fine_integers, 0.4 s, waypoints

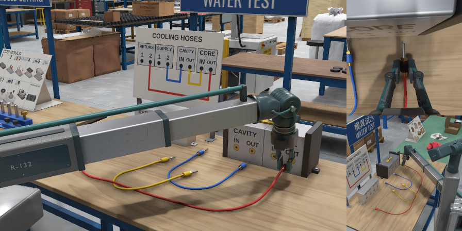R 772 609 60, 7 25 -97, 96 -27 0, 17. Base. Camera 812 -577 610, -31 90 -32, 95 32 -1
77171,60930,6013,-23618,-17933,-3061,1668,0,0,0

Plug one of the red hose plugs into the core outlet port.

77823,63017,6046,-23618,-17935,-3059,0,-11,2,0
